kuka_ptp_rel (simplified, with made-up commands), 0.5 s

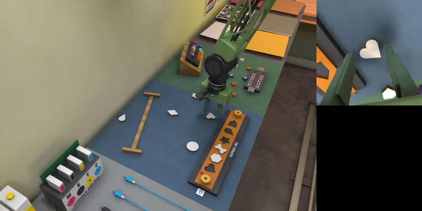R joints 12 33 130 1 18 -89, 643 -119 23, 0 0 -100, 98 -22 0, 45. Torso joints 602. Base. Camera 449 649 753, 37 -65 -67, -87 -50 -1

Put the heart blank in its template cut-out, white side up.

PTP_REL {A1 0.02, A2 1.20, A3 0.37, A4 0.02, A5 -1.58, A6 -0.04}
